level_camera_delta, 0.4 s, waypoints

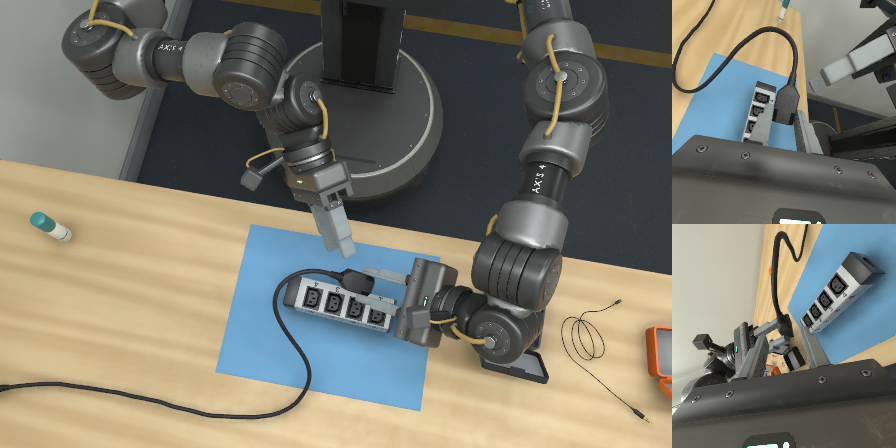R 1 778 215, 31 53 -79, -41 82 39, 45. L 45 811 161, -77 53 35, 28 -21 94, 29. Camera 955, 0 95 30, 100 0 0

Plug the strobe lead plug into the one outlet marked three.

R515526461502501505497 L500500500500500500491
